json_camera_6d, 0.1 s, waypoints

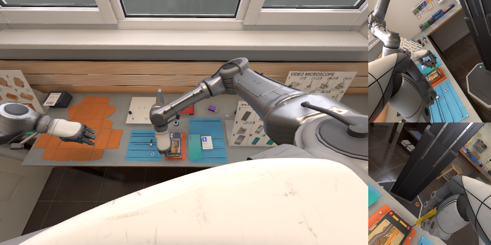R -87 150 728, -3 53 85, 14 84 -52, 4, tips 17 38 134, 26 59 135, 8 58 135, -11 38 70. L -407 88 589, 17 49 85, -99 8 15, 0, tips 23 -48 87, 19 -52 135, 6 -47 80, -11 -44 71. Base. Head -18 60. Camera 829, 0 -50 -87
{"right": {"position": [-0.087, 0.150, 0.728], "rotation": [0.989, -0.108, 0.099, 0.144, 0.843, -0.518], "gripper": 0.004, "thumb": [0.017, 0.038, 0.134], "index": [0.026, 0.059, 0.135], "middle": [0.008, 0.058, 0.135], "ring": [-0.011, 0.038, 0.070]}, "left": {"position": [-0.407, 0.088, 0.589], "rotation": [-0.001, 0.866, -0.500, -0.985, 0.085, 0.149], "gripper": 0.000, "thumb": [0.023, -0.048, 0.087], "index": [0.019, -0.052, 0.135], "middle": [0.006, -0.047, 0.080], "ring": [-0.011, -0.044, 0.071]}, "base": [0.000, 0.000, 0.000], "head": [-0.315, 1.046]}

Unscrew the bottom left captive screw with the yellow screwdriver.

{"right": {"position": [-0.087, 0.151, 0.729], "rotation": [0.856, 0.465, -0.226, -0.515, 0.724, -0.459], "gripper": 0.000, "thumb": [0.020, 0.055, 0.128], "index": [0.024, 0.050, 0.132], "middle": [0.006, 0.048, 0.130], "ring": [-0.011, 0.038, 0.070]}, "left": {"position": [-0.407, 0.088, 0.589], "rotation": [-0.001, 0.866, -0.500, -0.985, 0.084, 0.149], "gripper": 0.000, "thumb": [0.023, -0.048, 0.087], "index": [0.018, -0.052, 0.135], "middle": [0.006, -0.047, 0.080], "ring": [-0.011, -0.044, 0.071]}, "base": [0.000, 0.000, 0.000], "head": [-0.313, 1.046]}
